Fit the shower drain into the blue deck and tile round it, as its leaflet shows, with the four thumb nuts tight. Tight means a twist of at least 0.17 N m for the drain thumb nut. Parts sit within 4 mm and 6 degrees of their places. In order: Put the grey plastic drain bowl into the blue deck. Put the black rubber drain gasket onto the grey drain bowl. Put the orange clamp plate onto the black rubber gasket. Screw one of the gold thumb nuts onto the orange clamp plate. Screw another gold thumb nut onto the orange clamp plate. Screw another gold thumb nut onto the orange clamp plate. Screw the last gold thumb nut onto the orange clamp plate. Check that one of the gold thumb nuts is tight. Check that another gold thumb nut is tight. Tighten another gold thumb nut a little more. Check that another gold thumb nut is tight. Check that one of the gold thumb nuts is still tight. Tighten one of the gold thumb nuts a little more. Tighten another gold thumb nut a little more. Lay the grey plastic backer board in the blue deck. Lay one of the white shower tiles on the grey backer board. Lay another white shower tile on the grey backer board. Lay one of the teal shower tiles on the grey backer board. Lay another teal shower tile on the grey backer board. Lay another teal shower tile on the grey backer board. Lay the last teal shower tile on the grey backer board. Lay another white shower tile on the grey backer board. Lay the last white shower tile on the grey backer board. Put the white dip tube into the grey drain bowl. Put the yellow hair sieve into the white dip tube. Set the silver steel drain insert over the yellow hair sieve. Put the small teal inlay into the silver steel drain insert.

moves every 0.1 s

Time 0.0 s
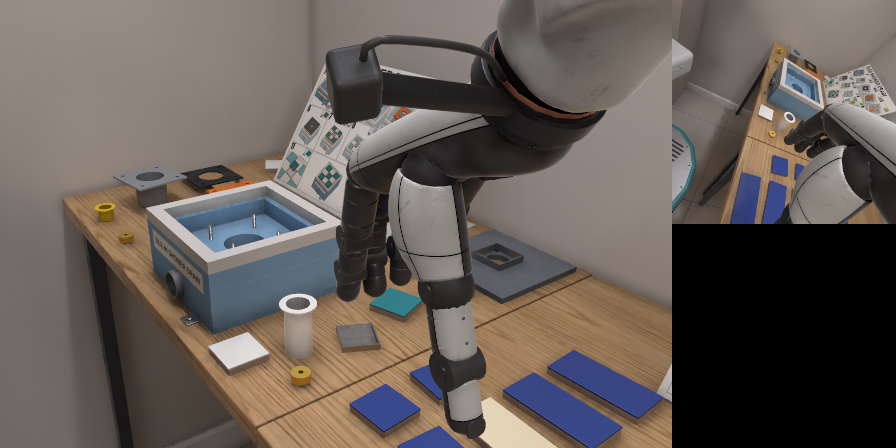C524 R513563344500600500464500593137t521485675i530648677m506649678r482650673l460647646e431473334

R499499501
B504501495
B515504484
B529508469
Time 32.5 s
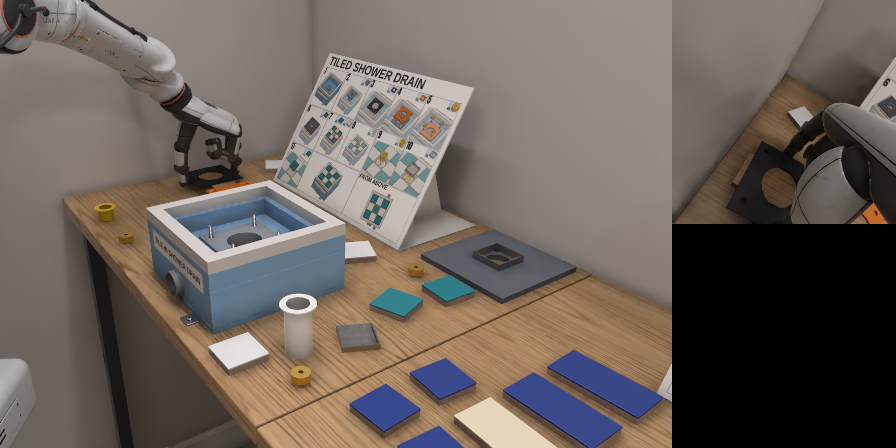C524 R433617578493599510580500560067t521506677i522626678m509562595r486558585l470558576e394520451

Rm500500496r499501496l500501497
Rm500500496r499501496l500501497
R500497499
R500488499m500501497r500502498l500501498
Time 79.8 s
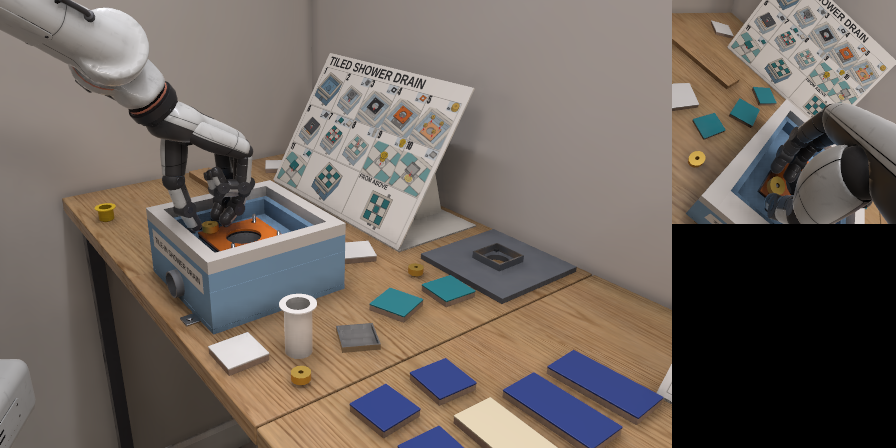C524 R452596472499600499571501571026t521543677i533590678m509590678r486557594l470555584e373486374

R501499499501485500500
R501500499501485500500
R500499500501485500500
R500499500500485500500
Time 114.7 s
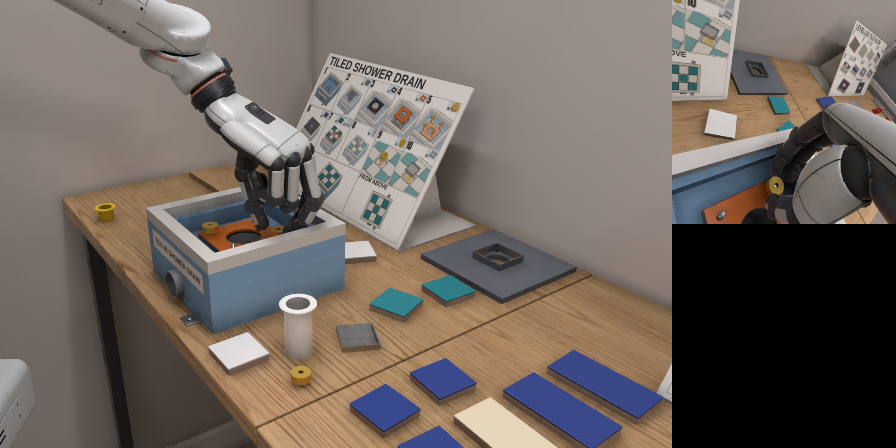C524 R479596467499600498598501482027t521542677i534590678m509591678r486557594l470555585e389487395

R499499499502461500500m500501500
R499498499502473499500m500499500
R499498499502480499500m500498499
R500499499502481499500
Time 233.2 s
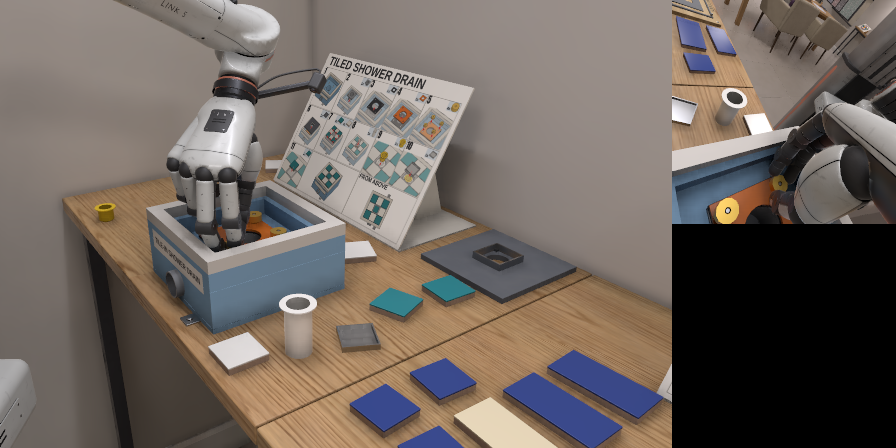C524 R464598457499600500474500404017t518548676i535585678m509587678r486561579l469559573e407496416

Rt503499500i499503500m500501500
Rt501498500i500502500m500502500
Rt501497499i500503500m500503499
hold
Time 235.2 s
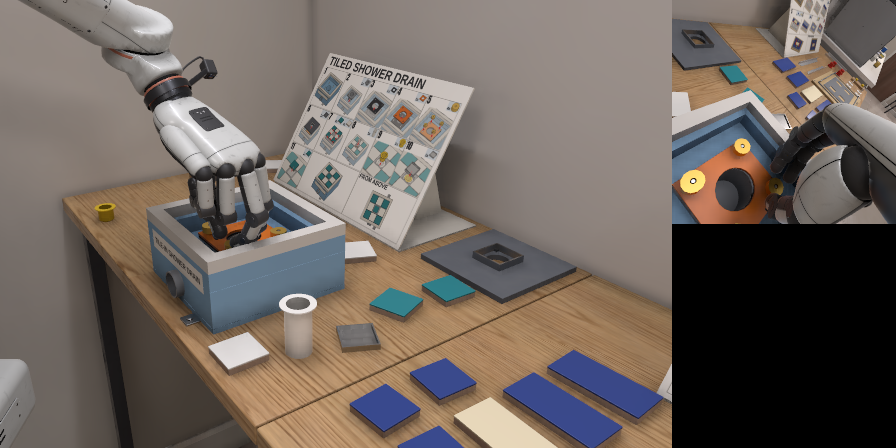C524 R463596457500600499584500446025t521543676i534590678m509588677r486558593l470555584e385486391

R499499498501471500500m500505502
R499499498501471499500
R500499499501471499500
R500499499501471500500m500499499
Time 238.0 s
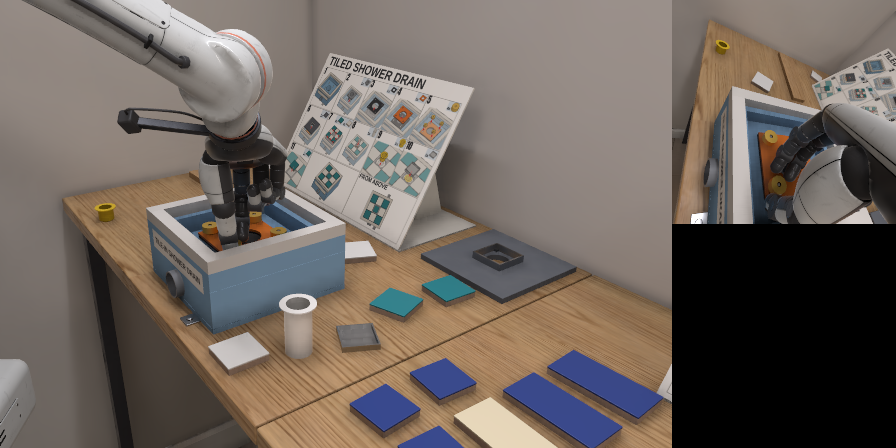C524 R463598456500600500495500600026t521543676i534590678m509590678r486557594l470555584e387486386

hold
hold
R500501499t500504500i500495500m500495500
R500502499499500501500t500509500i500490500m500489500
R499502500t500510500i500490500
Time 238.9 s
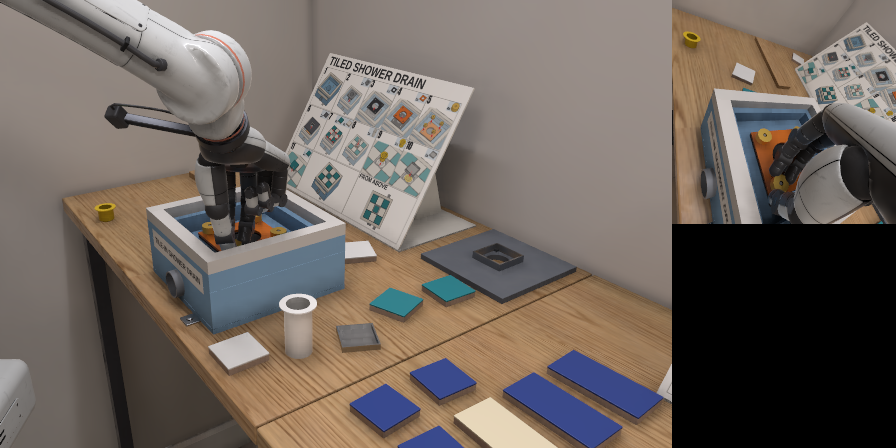C524 R463599456498600499520501598014t518550675i534584677m509586677r486557590l470556581e383485384

R500500500500527498500t506521493i498490497m500488495r500500496l501501496
R500499500500514498500t507518495i498492498m499489496r500500496
R501499500500504499500t508520494m499488496r500501496l501501497
Rt509523492i498490496m499486494r500501496l500501497
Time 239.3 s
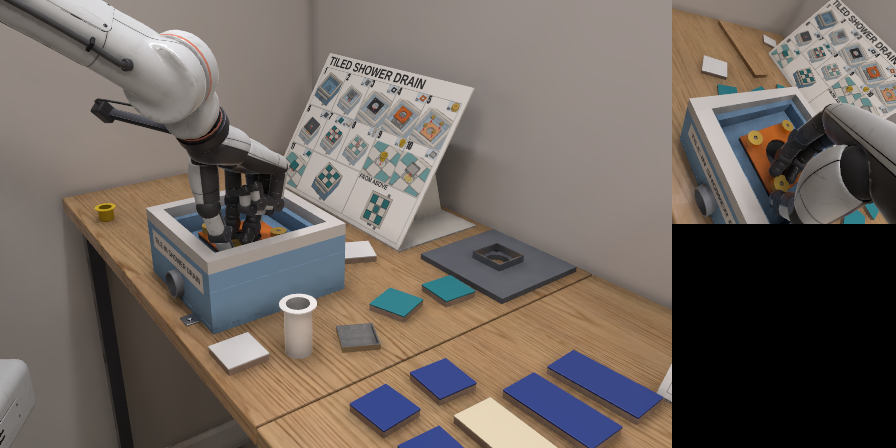C524 R463599456499600500539501592014t517549675i534583677m509586678r486558586l470557577e376485380

Rt510527490i498489496m499485494r499501496l500501497
R501500500500503500500t510528489i497488495m499484493r499501496l500501497
R500500500500509500500i497489496r499501497l500501497
R500500499499513500500r500502497
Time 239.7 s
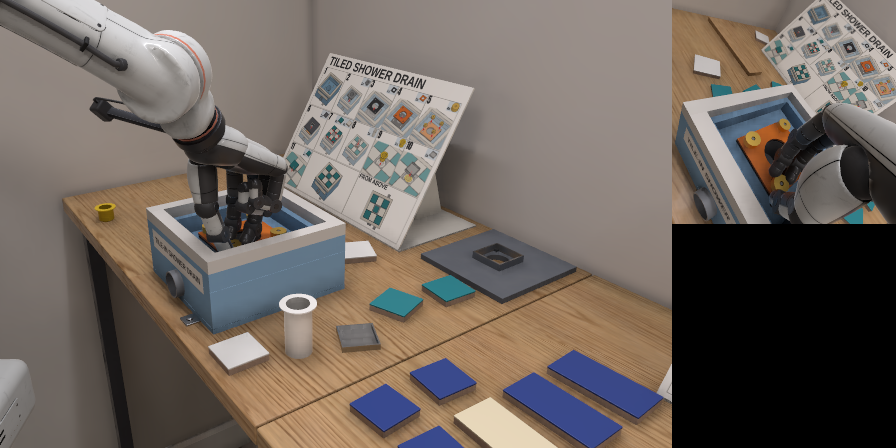C524 R463599456498600500546501589014t517550675i534582677m508586677r486559581l469559573e375485379

R500500499499515500500
R500500499499516499500
R500500499500516499500
R500500499500516500500t512527490i497488496r499501499
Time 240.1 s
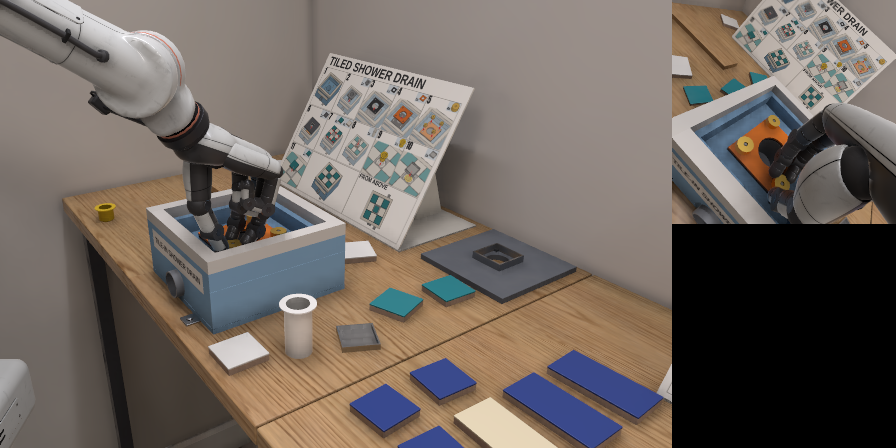C524 R462599456499600500565501576012t521551675i534581677m508588678r486560580l469559572e371486376

R501500499499515500500
R501500499499511500500t506526490i497490496m500481492
hold
hold
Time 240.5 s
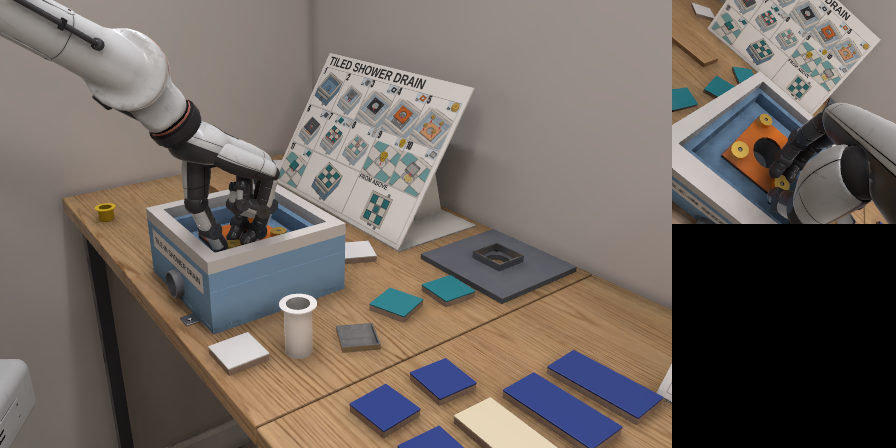C524 R462599457498600500574501567013t521551675i533581677m509588678r485560579l469559572e370486375

hold
R500501498499507500500
R500501498499513500500
R500501498500515500500
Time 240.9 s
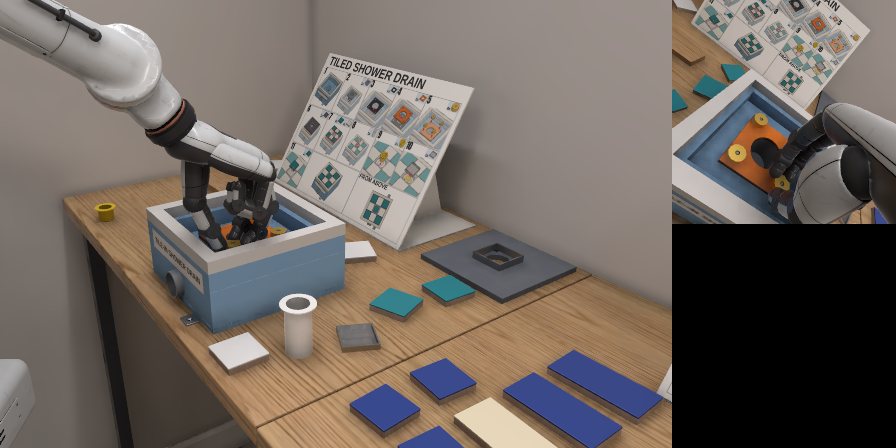C524 R462599457499600500581501558012t520551675i533581677m510588678r485560579l469559572e369486374

R500501498500515500500
R501501499499515500500
R501501499499515500500
R501501498499515500500
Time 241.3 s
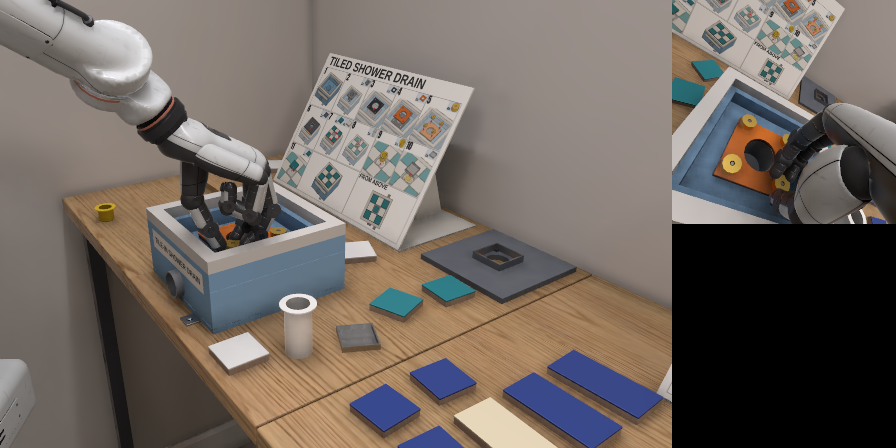C524 R462599457499600500592501540012t517551675i533580676m510588678r485560579l469559572e370486373

R501501498499514501500t511527490i498492497m498480491
R501501497499510501500
R501501497
Rt503524491i499493497m499478490
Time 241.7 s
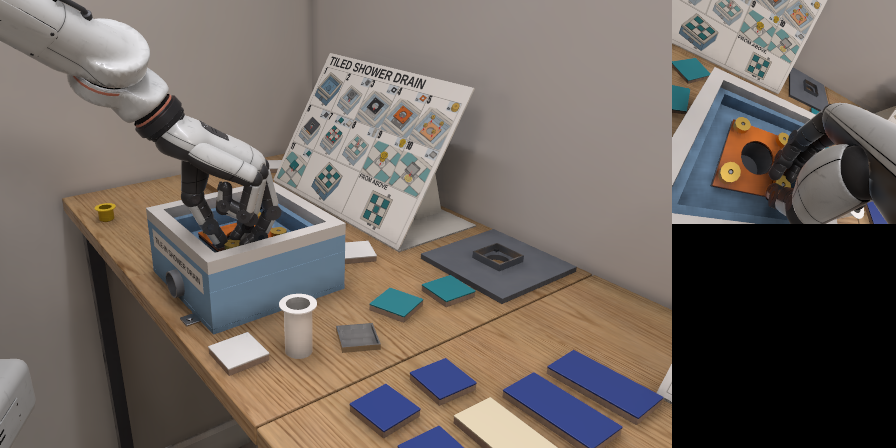C524 R462599457499600500595501530009t526554674i533579676m509588678r485560579l469559572e372486374

hold
R501501496499503500500
R500501496499511500500t500524491i498494498
R501501496499518500500
R501500496499514500500
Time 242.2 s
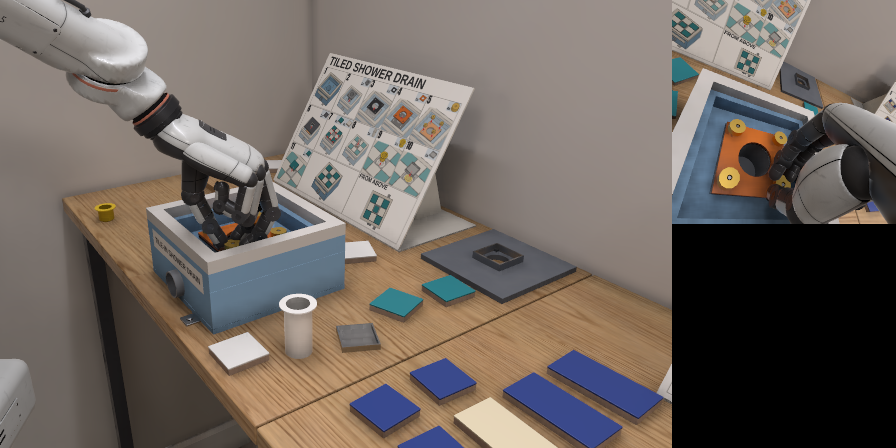C524 R462599458499600501598501517009t524553675i533577676m509588678r485560579l469559572e374486375

Ri499496499
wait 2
Rt500513496i499498499m499488495
R501500495t500499500i500500499m500499500
Ri500501500m500501500
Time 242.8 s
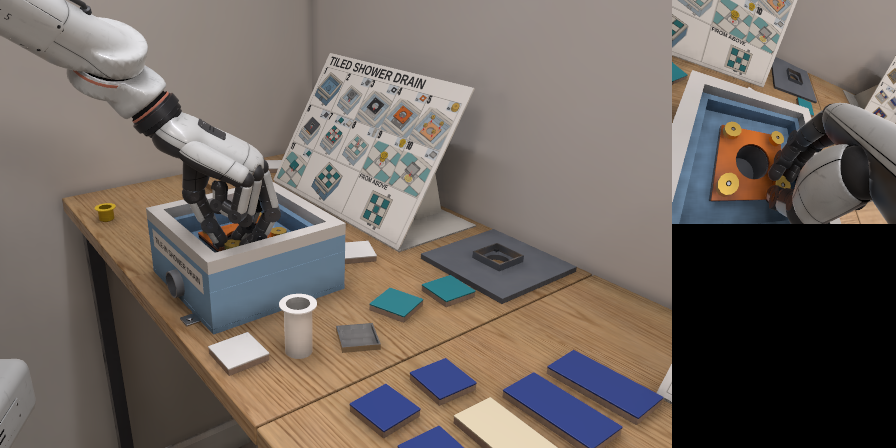C524 R463599458499600500599501513011t524551675i533578676m509589679r485560579l469559572e374485376

Rt500499500i500502500m500501500
Rt500499499i500503500m500502499
Rt500498500i499503500m500502500
Rt500497499i499504500m500503499
R501499496t500498500m500501500
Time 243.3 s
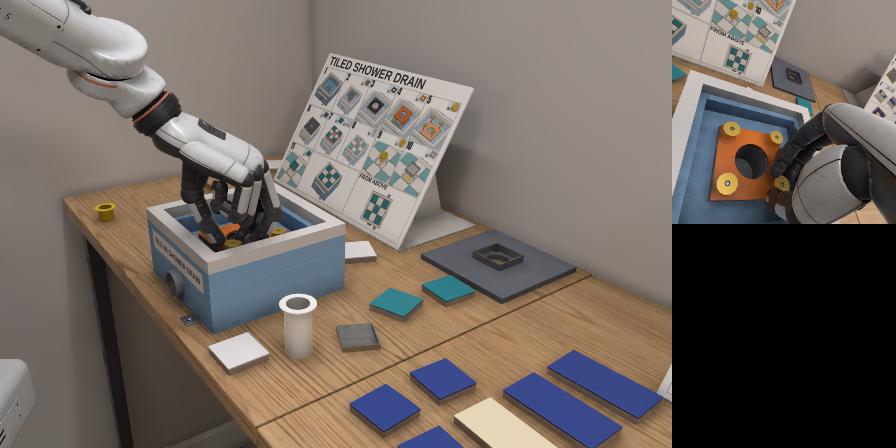C524 R463598457499600500599501512018t524549675i533583676m509592678r485560579l469559572e374485376

R500493497499501501500i499501500m500499500
R501486502r501500500l499500500
R504487520499502500500m500499500
R507493537499504500500t499498501i501503501m500499500r501497504l499499502
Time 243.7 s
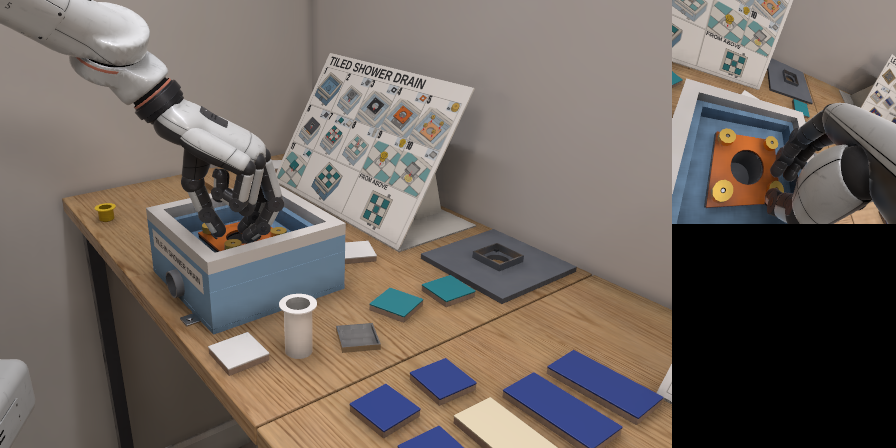C524 R464594460499600500599501511019t524547675i532584676m509591678r486560579l468559572e375485377

R509498548500506500500t498497501i501504501r500497509l501497508
R509500547500506500500t498497501i501505501r500497509l501498505
R508503539500504500500t498497501r499499504l502498508
R505506528501502500500i500502501r499500503l502499506
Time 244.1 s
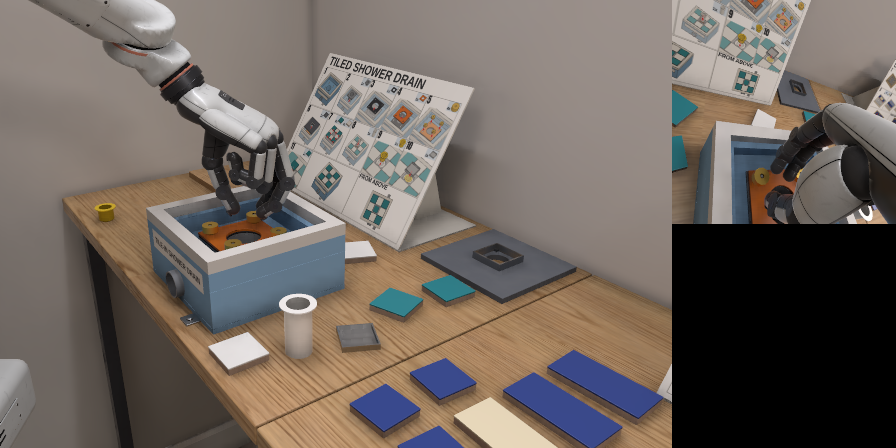C524 R467594479499600498600501502024t522544676i533589677m509591678r486557588l469556579e386486393

R503509514501501500500r500500503
R500511504r500500503
R500507499r500500503l500500501
Rr500500503
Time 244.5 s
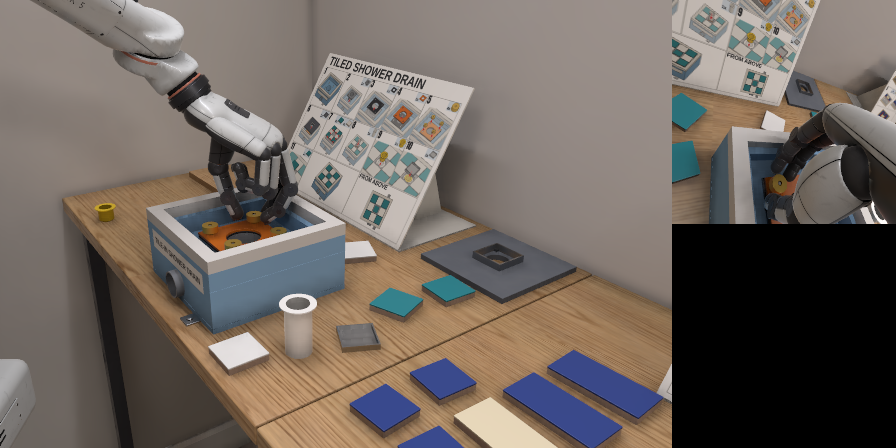C524 R467599483498600499600502501027t522543677i533590678m509591678r486557592l470555584e388487398

R500499499
hold
Rt500503500i500497500m500496500
R499500500t500508500i500491500m500490500
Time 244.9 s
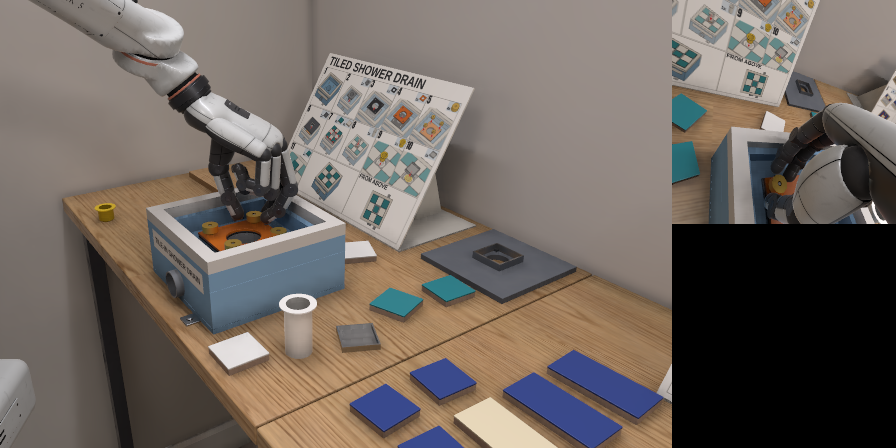C524 R467599483499600499600501502023t522544677i533588678m509589679r486557594l470555584e388487398

R499501500501500499500t500503500i500498500m499498499
Rt501511497i499495498m499495497r500501497l501501498
R499501500500503500500t502522492i498491496m499491494r500500496l501501496
R500500500500520500500t502525491i498488496m500488495r500500496
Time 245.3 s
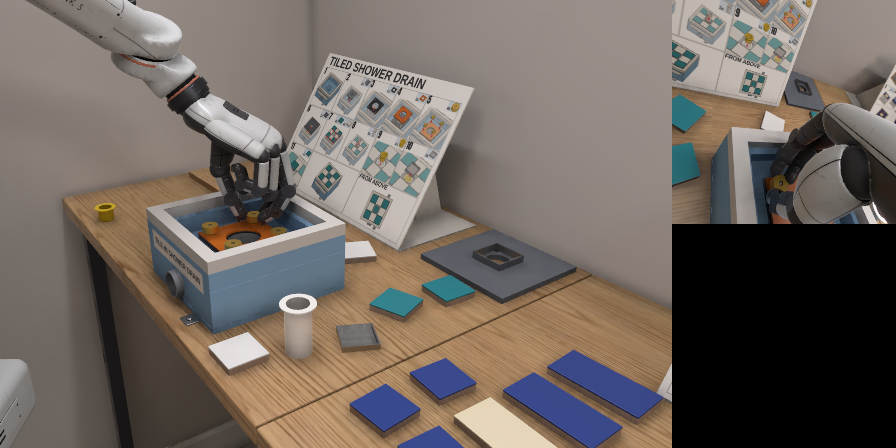C524 R467599483499600500600501496015t521549676i533585678m509586677r486557591l470556582e388487398

R501499500500539500500t502518494i499491497m500491496r500500496l501501496
R500500500500535500500t503520493i498490497m499489496r500500496l501501497
R500500499499517500500t506523491i498490496m499486494r500500496l501501497
Rt506526490i498490496m499483493r500501496l500500497
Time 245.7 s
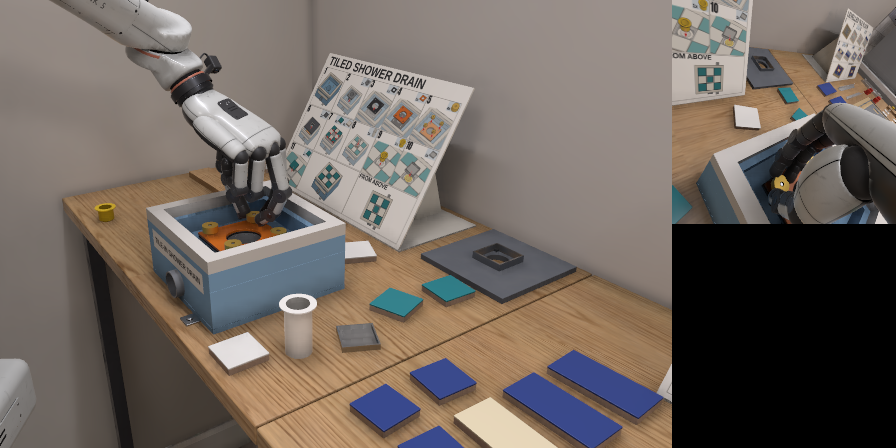C524 R468599484500600500591500459014t519550675i533582677m509587678r486557586l470557578e392490408

Rt506523492i499491497m499485494r500501496l500500497
Rt506527490i498490496m499483493r499501496l500501497
R499499498500505501500i498489496r499501496l500501497
R499500498500513501500m499483493
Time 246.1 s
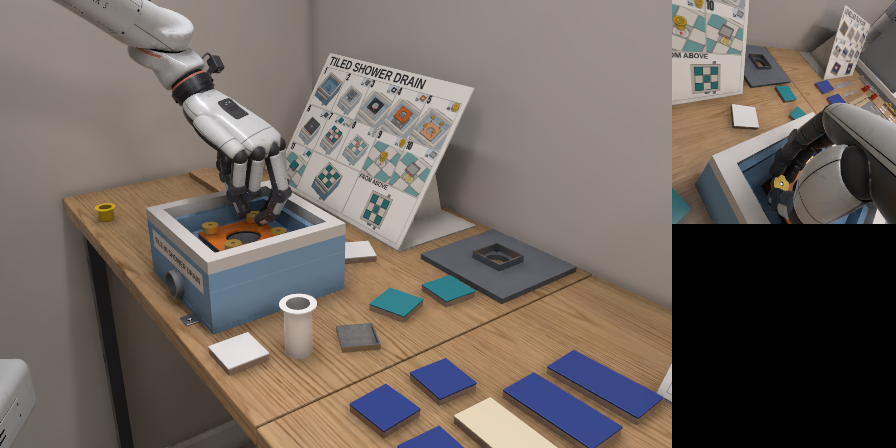C524 R468599484499600500589501455013t520550675i534582677m510587678r486558581l470558574e393491409

R499500499500513500500r500502498l500501498
hold
hold
Rt507526491i498491497r499501499
R499499498t503513496i499496498m499492497r500501500
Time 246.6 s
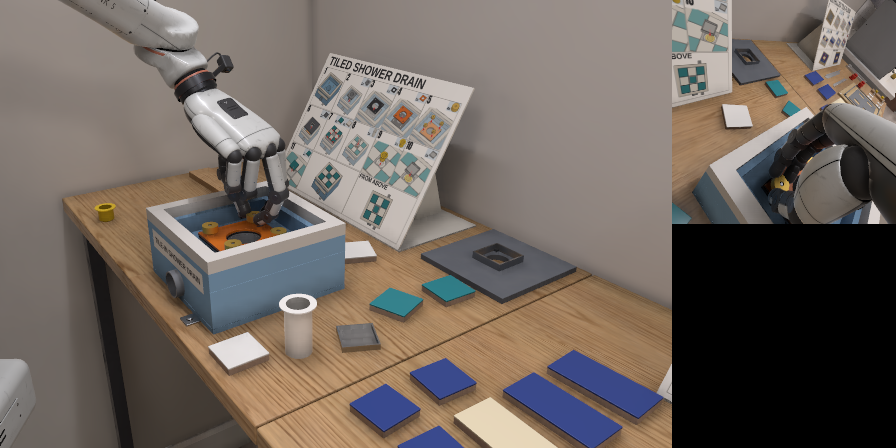C524 R468599484500600500585500447013t519550675i534582677m509588678r486560580l469559572e394492412

Rt500499500i499500500m500500501r500499500
Ri500501500m500501500r500499500
R499499498t500498500i500501500m500502500
R499499498t500499500i500502500m500502500
Rt500498500m500502500
